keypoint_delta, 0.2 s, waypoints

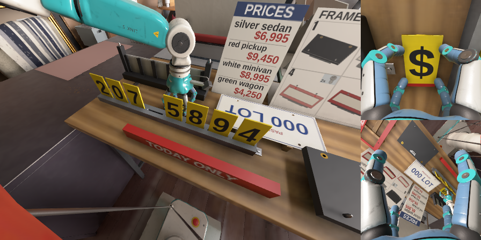R 377 -173 32, 0 100 0, -91 0 41, 126, tips 0 -73 123, 72 0 123, 0 72 123, -72 0 123. L -2 308 334, 0 100 0, 37 0 -93, 76, tips 0 46 123, 43 0 123, 0 -44 123, -45 0 123. Base. Head 24 50. Camera 322, 0 77 64, 100 0 0

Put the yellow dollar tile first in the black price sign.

R500500500 L482501508499501501498500501t500502500i502500500m500501500r502500500 B500500500 E497496
